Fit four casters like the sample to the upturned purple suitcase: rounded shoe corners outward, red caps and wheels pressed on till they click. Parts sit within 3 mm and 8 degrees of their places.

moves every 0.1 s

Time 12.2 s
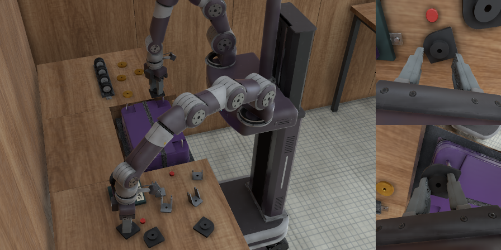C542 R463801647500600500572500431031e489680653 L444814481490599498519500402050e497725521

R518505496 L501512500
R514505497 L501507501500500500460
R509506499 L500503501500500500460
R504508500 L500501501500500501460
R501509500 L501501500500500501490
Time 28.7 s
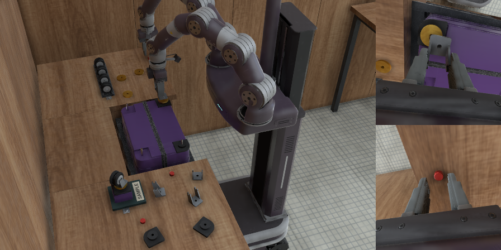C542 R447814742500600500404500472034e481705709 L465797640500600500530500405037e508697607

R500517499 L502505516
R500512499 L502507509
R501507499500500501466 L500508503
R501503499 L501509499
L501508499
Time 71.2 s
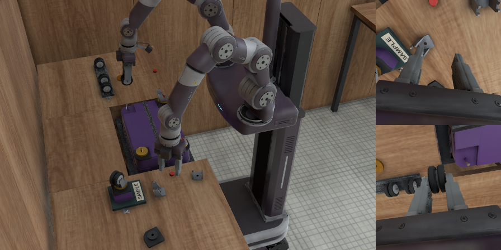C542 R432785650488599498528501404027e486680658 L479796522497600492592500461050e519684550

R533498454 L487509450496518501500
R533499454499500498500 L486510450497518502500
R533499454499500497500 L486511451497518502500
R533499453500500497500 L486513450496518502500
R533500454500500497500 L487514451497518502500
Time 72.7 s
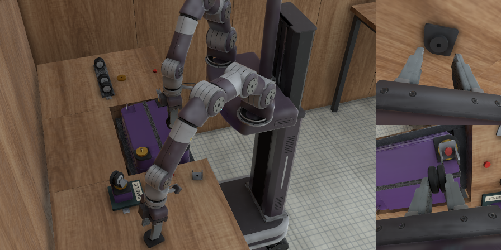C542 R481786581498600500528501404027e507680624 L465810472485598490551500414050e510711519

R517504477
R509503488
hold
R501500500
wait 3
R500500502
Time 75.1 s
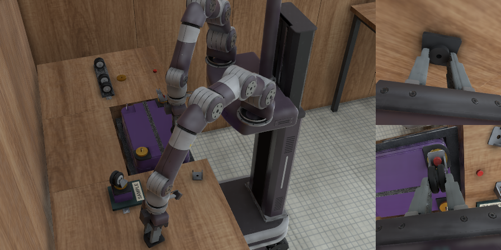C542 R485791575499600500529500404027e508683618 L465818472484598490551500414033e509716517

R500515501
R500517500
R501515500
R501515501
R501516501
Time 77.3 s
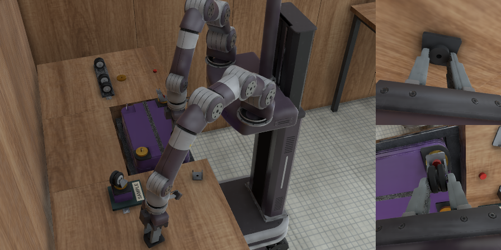C542 R485797575499600500529500404039e506686615 L466817472484598490551500414033e509716518

L499480511
L498474522500501500500
L497475537500502500500
R501498501 L496480549500502500500
R501488501 L495485555501502500500
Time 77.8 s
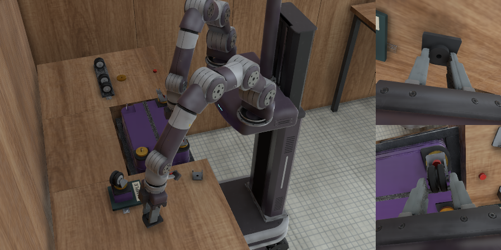C542 R485796575500600500529500404039e506686615 L464806486483598490550499413033e510702528

R500479504500500500523 L494488557501503500500
R493483515500502500500 L494491558501503500500
R485492529500503500500 L493493558501503500500
R478498541500505500500 L492495558
R474499547501506500500 L491496558501502500500
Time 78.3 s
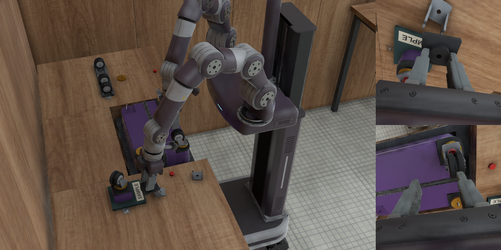C542 R479790586500600499524499403062e505680625 L460801516483598491546500411033e509692544

R473500550501506500500 L491496557501503500500
R473500550501506500500 L490497557501503500500
R473501550501506501500 L489498557501503500500
R473501551501506501500 L488498557501503500500
R473502551501506501500 L487499557501503500500
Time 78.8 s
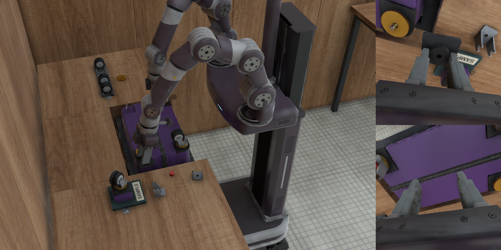C542 R465789612500600499514499401062e499677638 L454799545482598492541499409033e507690560

R472503550501506501500 L485499557501503500500
R472505550501506500500 L484499557
R473506550501506500500e481503520 L484500556501502500500
R473507551501506501500e480505521 L483500556501503500500
R473508550501506501500e480507522 L482500555501503500500
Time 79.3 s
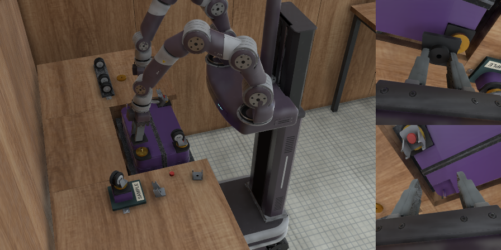C542 R452791636500600499504499400062e490679650 L447799572483598492538499407033e503692576

R473509549501506501500e480511522 L482501555501503500500
R473510549501506501500e479513523 L481501555501503500500
R473512550501506500500e479515524 L480500555501503501500
R474513549502506500500e479516525 L479500554501503501500
R474514549502506501500e479518525 L480501551
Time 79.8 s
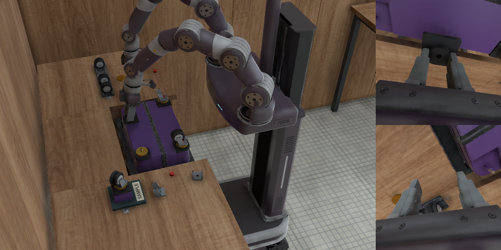C542 R437797662501600499493499400062e479686663 L436799600482598493533499406033e497700590

R474514548501505501500e480520526 L482500547501502500500
R474516548501505501500e480523526 L486500538501502500500
R474516547501506501500e481525527 L490500527
R476517545501506501500e482526525 L495500514500501501500
R478516541501505501500 L499501505
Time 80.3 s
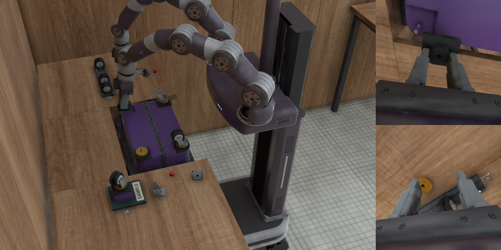C542 R422805689500600499481499402062e468698677 L427799620482598494530500405033e493709600

R483513533501504500500
R487510524501503500500
R493506513
hold
hold
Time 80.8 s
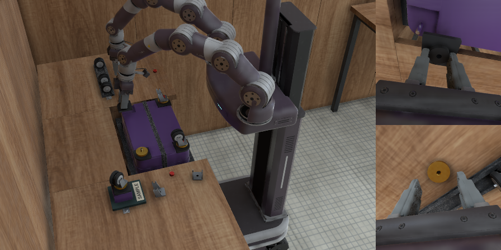C542 R416810700500600499477499403062e464706684 L427799621482598494530500405033e493709600

hold
hold
L501499499
R501499498 L501499498
hold
hold
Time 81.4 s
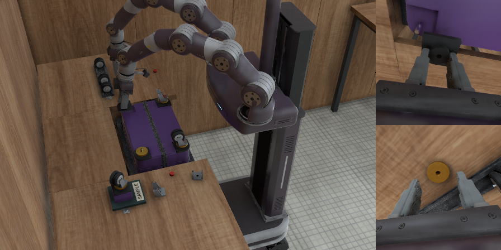C542 R416810700500600500477500403062e465706683 L427799620482598494530500405033e493709600

R501500499
hold
R501501499 L501500500
R502508500 L502501506
R502516500 L502502513
R501520500 L502502518
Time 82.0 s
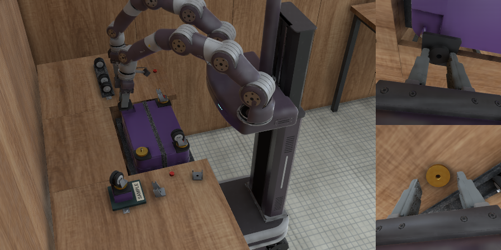C542 R416815700500600500477500403062e463708684 L427800624482598494530499405033e493710601

R501519499 L502503520501501500500
R501514499 L503504519
R501508500500500501460 L502504515
R501504500500500501460 L502506509
R501502499500500500460 L502508502
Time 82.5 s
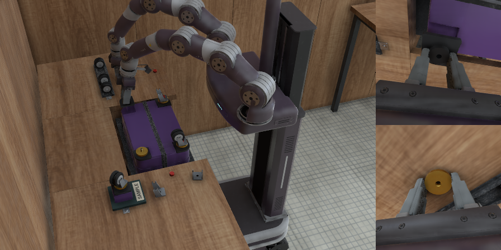C542 R416820700500600500477500403044e462712684 L428802632482598494529500404033e493715606

R501501499500500500490 L501508499
R501501499500500500490 L500508499
R501501499500500500490
hold
hold
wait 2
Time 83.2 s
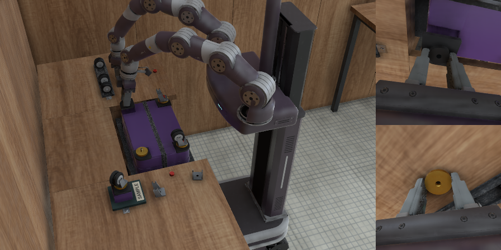C542 R416820700500600500477499403044e462713684 L428805632482598495529500404033e492716606

hold
L500508500
L500515500
L500516499
L501513499
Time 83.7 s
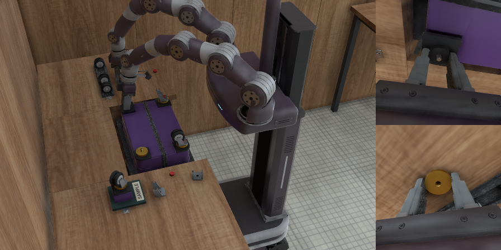C542 R416820699500600500477499403044e462713684 L428811632482598495529500404033e491720607

L501510500
L500505500
hold
hold
L500501499500500500512
hold
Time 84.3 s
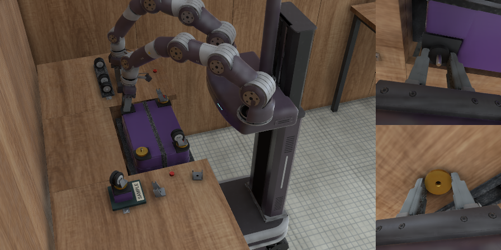C542 R416820699500600500477499403044e462713684 L428813632482598495529500404034e491722607

R502496499
R502488499 L501499500
R502477494 L502492500
R504470487 L502485499
R507471474 L502479499
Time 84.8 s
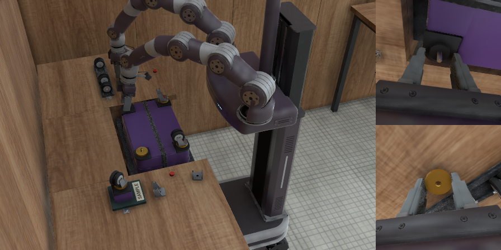C542 R417812697499600500477500403044e464706682 L428810632482598494529500404045e491720607

R509474461 L502476497500500500509
R510481453 L506483484
R510486451 L511492469
R511491449 L515497457500501501500
R512495448 L517498450
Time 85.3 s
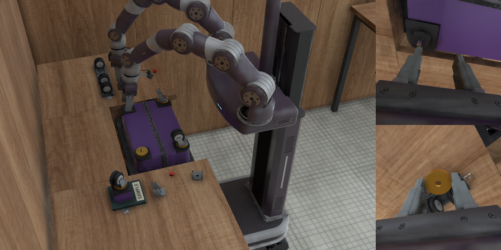C542 R421803674500600500477500403044e469695668 L432803621481598495528500404054e495708600

R511497448 L519499448500501500500
R510498449 L519499447
R511500451 L519500447499501499500
R510500455 L519500447
R508500464 L519500447499501500500
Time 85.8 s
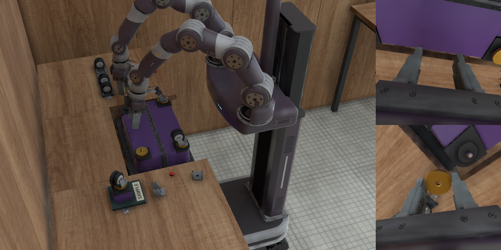C542 R427802648500600500477500403044e472692653 L442802593481598495526501404054e500697585

R506500473 L519500447
R504500486 L518500448499501500500
R502500495 L518500448499502499500
L519500447
L518500447499501500500
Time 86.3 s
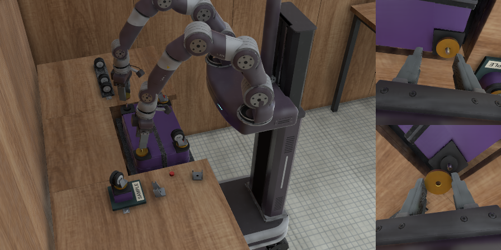C542 R428802640500600500477500403044e473692650 L452802565482598496524500403054e505691569

L518501447
L519502446499501500500
L519501447
L518501447499501500500
L517502449
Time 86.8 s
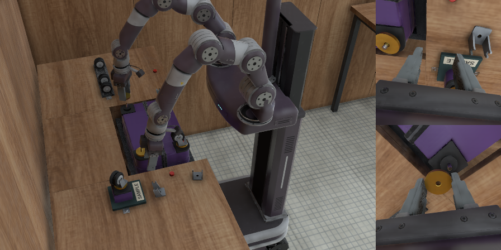C542 R428802640500600500477500403044e473692650 L461803537481598496522501402054e510689554

L516503453499501499500
L514505463
L510506473
L505504486
hold
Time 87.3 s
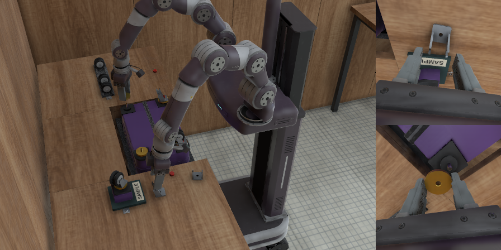C542 R428802640500600500477500403044e473692650 L468805520482598496521500402054e512692544

hold
hold
hold
hold
R500500501
hold
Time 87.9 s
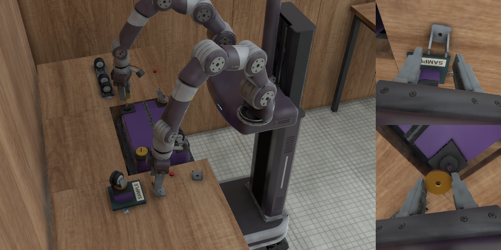C542 R428802640500600500477500403044e473692650 L467805520482598496521500402054e512692544

hold
hold
R504501492 L501508501
R506503485 L500517501500501501500
R506504484 L500520500
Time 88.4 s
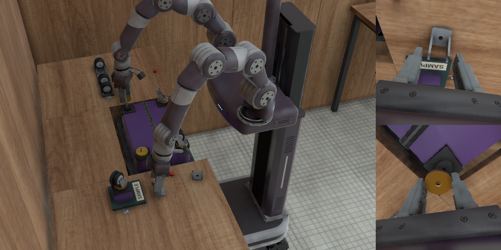C542 R429803637500600500477500403044e473693648 L467809520481598496520500402054e511694543

R504506488 L501518499500500500500
R503507494 L501513500
R501508499 L501508501500500500460
R501508500 L500503501500500501460
R501507500 L501502500500500501463
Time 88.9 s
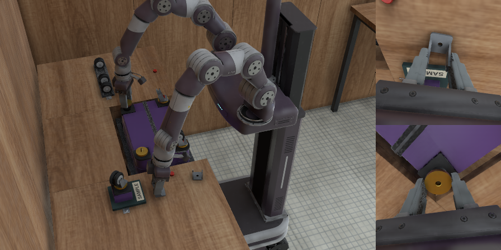C542 R430806634500600500477500403044e472695645 L467814520481598496520500402037e508698542

R501505500 L501502500500500500500
hold
hold
hold
R501505500
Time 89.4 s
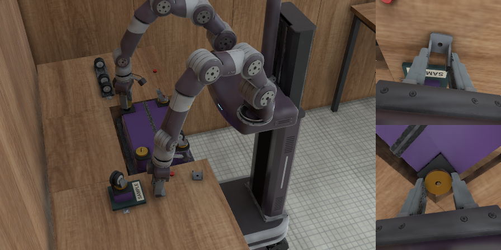C542 R430808634500600500477500403044e471696645 L467814520481598496520500402037e508698541

R501509500
R500508500
R500504501500501500513
hold
R501501500
hold
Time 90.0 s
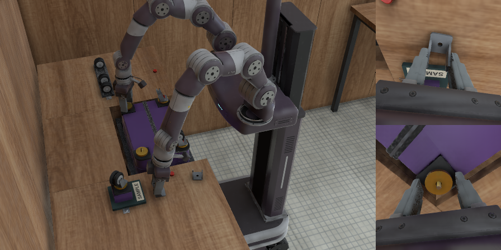C542 R430811634500600500476500403057e470698645 L467814520481598496520500402037e508698541

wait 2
R501499500
R501494500
R501489500
R500484500
R499482502500499500487
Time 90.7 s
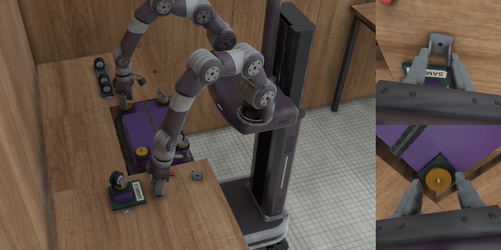C542 R430807634500600500476500403057e472695645 L467814520481598496520500402037e508698541

R491486513500495500500
R482493526501490500500
R475498536501486500500
R471499542500483500500
R470500545500482500500
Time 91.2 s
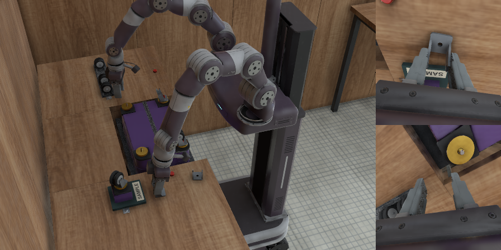C542 R420802648500600500496500400044e468696654 L467814520481598496520500402037e508698541

R469500545501483500500
R470500543501484501500
R472501539501485501500
R478502532501487501500
R485503523501491501500
